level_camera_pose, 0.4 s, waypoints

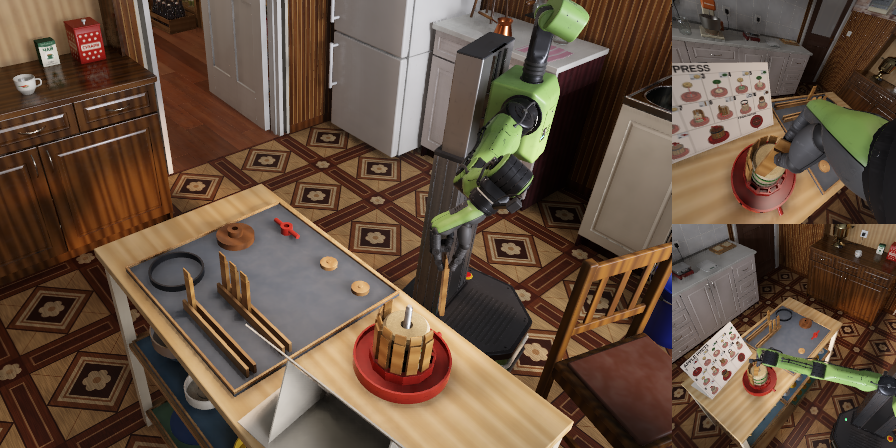R 254 789 939, -2 96 -29, -100 0 9, 0, tips 15 35 124, 16 56 126, 6 44 67, -10 42 59. Base. Camera 1093, 2 59 80, 100 -3 0
R564697485498596471400500509000t500500500i500500500m500500500r500500500 B500500500

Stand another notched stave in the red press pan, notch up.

R565721482488596474406498535000t500506498i501494498m500500499r500500499
